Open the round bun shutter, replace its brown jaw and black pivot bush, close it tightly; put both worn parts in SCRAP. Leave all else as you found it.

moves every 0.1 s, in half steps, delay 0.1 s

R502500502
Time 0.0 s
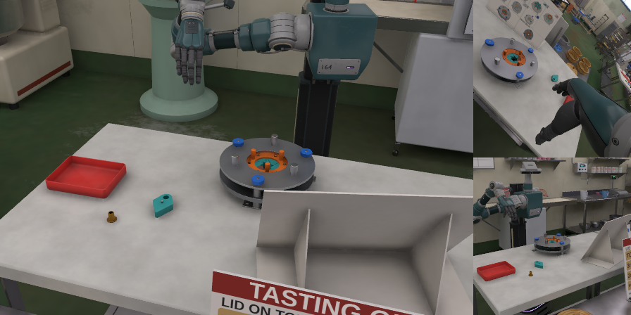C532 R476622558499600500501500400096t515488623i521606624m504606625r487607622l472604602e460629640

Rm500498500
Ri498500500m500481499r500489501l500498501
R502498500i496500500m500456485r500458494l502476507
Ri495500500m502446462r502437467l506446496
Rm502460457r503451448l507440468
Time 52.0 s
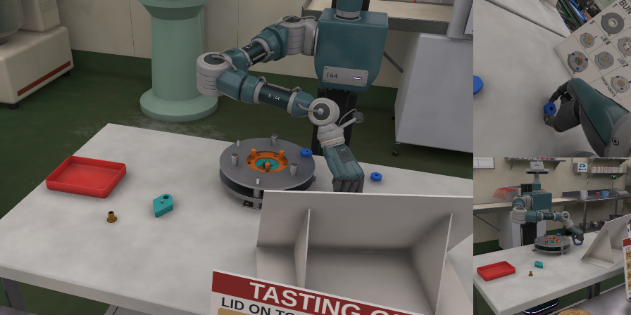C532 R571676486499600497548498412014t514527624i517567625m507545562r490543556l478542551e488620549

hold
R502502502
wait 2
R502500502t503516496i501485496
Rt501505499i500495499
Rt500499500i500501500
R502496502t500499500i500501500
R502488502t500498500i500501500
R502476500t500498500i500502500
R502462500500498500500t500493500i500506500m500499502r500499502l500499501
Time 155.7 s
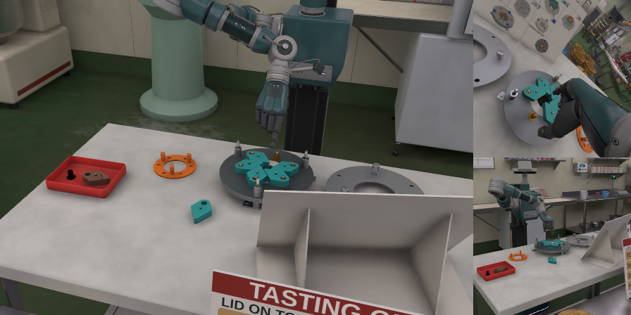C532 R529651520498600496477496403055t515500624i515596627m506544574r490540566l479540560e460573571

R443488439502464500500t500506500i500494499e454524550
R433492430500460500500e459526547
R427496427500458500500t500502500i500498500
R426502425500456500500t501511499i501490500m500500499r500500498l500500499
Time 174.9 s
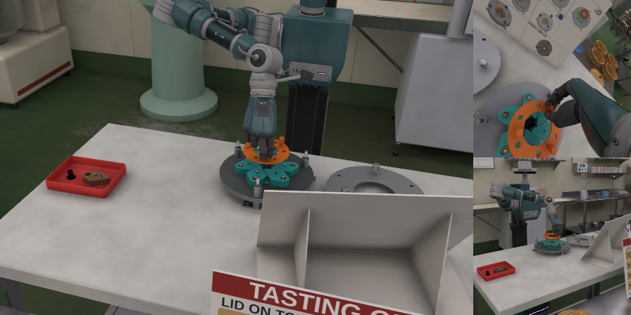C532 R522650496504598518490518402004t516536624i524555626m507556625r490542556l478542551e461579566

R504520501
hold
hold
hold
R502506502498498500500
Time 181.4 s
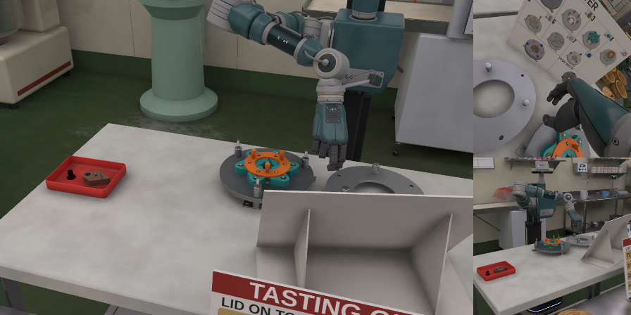C532 R559647485502599515497515401028t515525624i524569626m506569625r490540565l479539560e498579555

R508500501500500500500
hold
hold
hold
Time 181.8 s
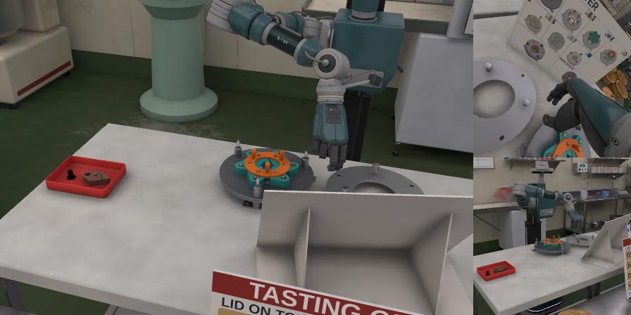C532 R560647485503599515497516401028t515525624i524569626m506569625r490540565l479539560e498579555

R526500496502490500500t500496500i500503499m500503500
R551500489504480501500t500491500i500509499m500509500
R570500484504474501500t500486500i500514500m500514500
R578500481506470501500t500487500i500512500m500513500
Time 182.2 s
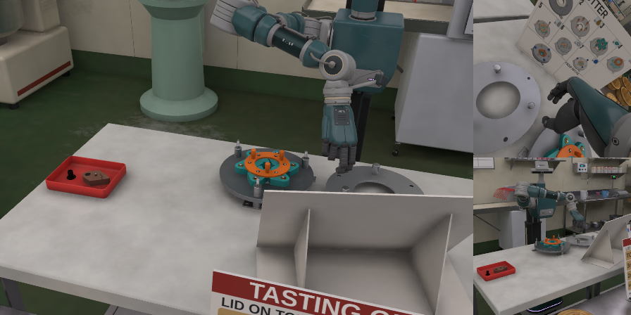C532 R566647484501598518506518402040t515519624i524575625m507575625r490540565l479539560e501580552

R590504479507464503500i500507500e560510447
R602506477507458503500m500503500e573514441
R609512475507456505500t500499500e583522439
R609516475507456505500e587532441
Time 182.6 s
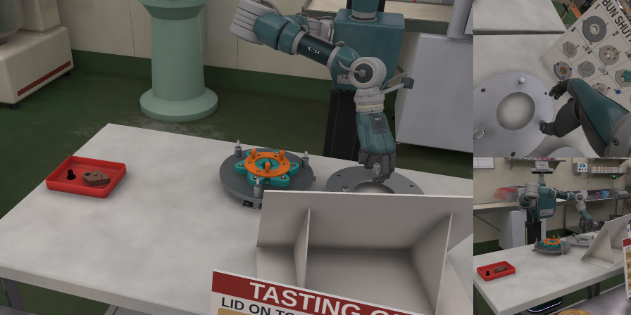C532 R585648479494597522531523408061t515509624i524584625m507585625r490540565l479539560e513581541

R606526478507456505500e590538446
R598532479507458503500e588540455
R577540485505464503500e573542465
R553544489503472504500
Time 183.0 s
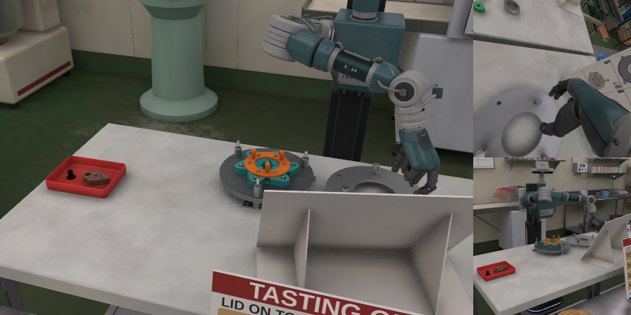C532 R605654474483596524557530423061t515509624i524584625m507585625r490540565l479539560e532588530

R528546495500482502500
R510542500500488502500
R502526502
R500510502
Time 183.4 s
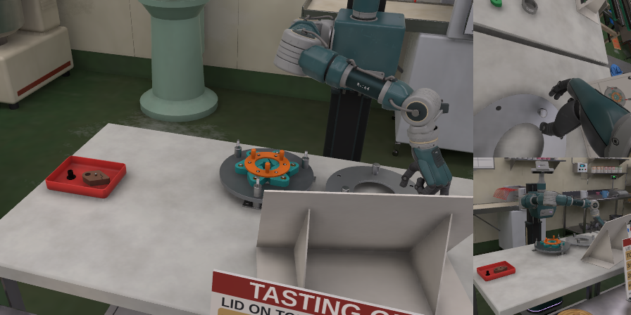C532 R610663473478595523566532432061t515509624i524584625m507585625r490540565l479539560e540596526

hold
hold
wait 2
R500498502
R498498502
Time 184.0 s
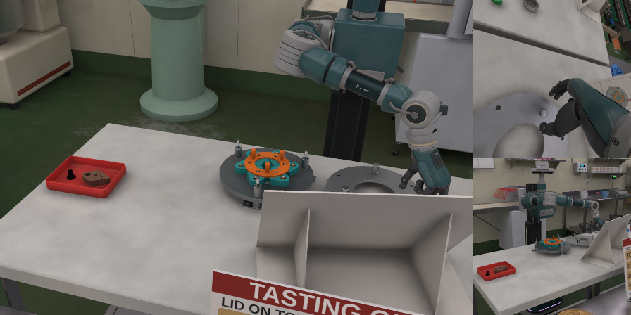C532 R610663472478595523565532431061t515509624i524584625m507585625r490540565l479539560e540597526

hold
hold
hold
R503514504500494500500
R505528505500490500500
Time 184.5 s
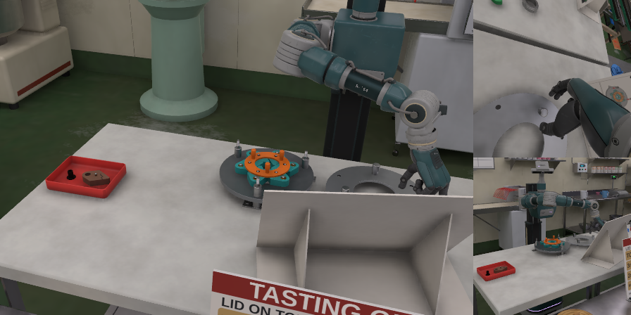C532 R610663473478595523565532431061t515509624i524584625m507585625r490540565l479539560e539596526

R503534506
R503528504
R501522504
R500516502
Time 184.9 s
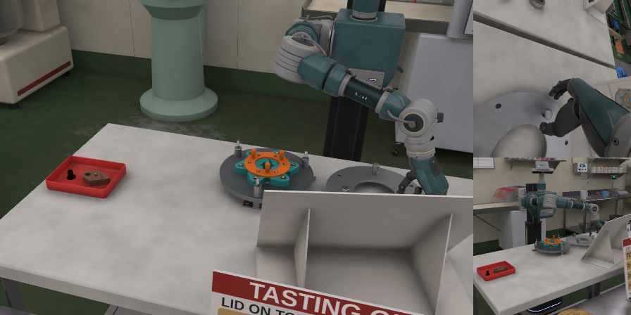C532 R610669473477595522569532434061t515509624i524584625m507585625r490540565l479539560e539600526

R500510502
hold
hold
hold
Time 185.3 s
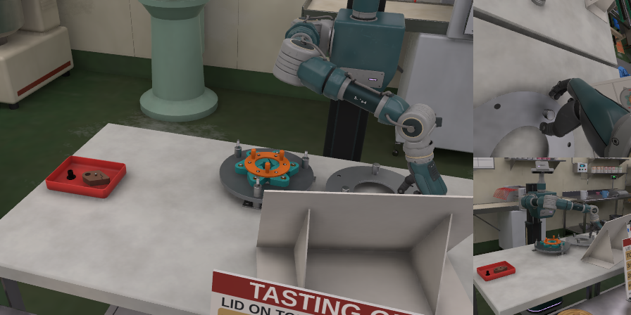C532 R610672473477595522568532434061t515509624i524584625m507585625r490540565l479539560e539602525

Rt500505500i500495500m500495500
hold
Rt500505500i500495500m500495500
Rt500504500i500495500m500495500
Rt500504500i500495500m500495500
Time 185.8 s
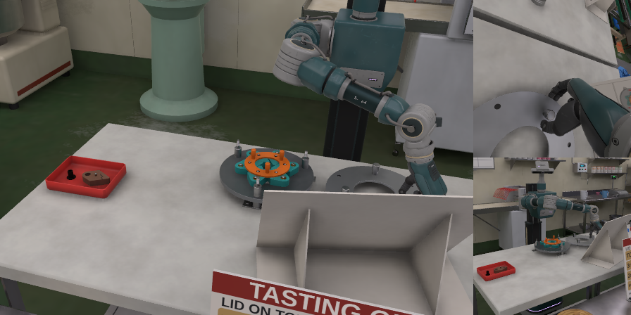C532 R610672473477595522568532434052t515513624i524580625m507580625r490540565l479539560e539602525

Rt500504500i500501500m500501500
Rt500499500m500501500
Rt500511498i499494499m500494498r500500499l500501499
Rt502524495i499486498m499486497r500500497l500500498
Rt503533490i498481497m499482495l501500497
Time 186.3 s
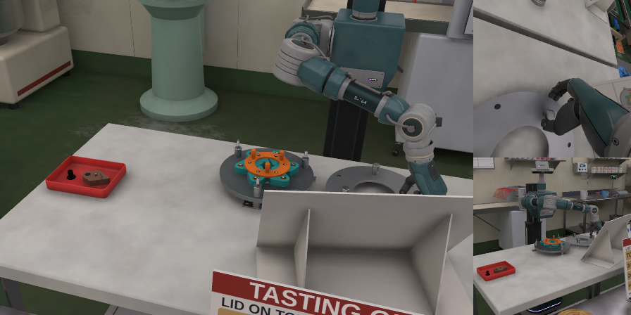C532 R610671473477595522568532434047t515517624i524579625m507579625r490540565l479539559e539602525

R500496502t503532491r500500497l501501497
R500490502t503533490i498482497m500483495r500500497l501501497
R500484502
R502478502r500500497l500500498
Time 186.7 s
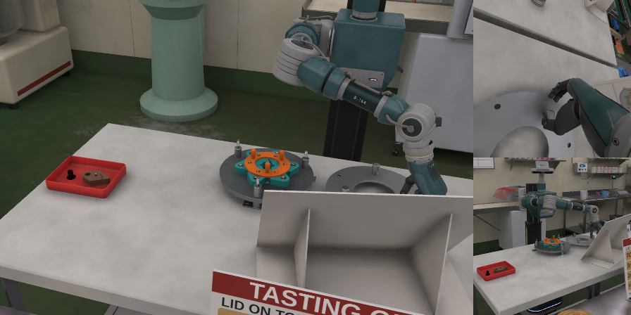C532 R610671473477595522569531434043t515519624i523577625m506577625r491540562l479540556e539602525

R503480504
R503486504r499501497l500500498
R502488502503500504500
R502490500505500505500e512496500
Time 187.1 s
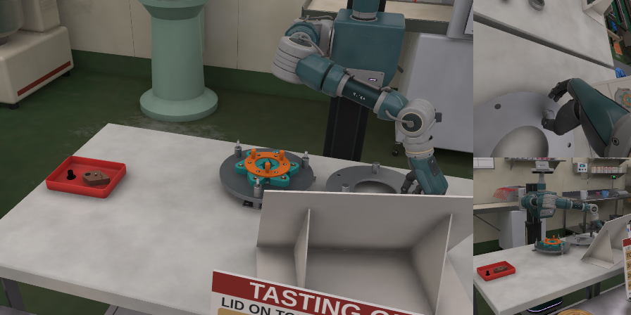C532 R610669473478595521569530434044t515518624i523577625m507577625r491540559l479540554e538600526

Rm499483496r500501499l500501499e514494500
hold
hold
Rr500502499l500501499
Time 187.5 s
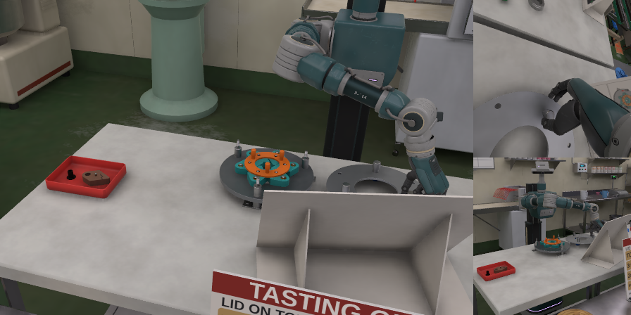C532 R610668473478595522569531434044t516518624i523577625m506577625r490541557l478541552e539599526

hold
R501496504505500505500
R501498504
Rt501533489
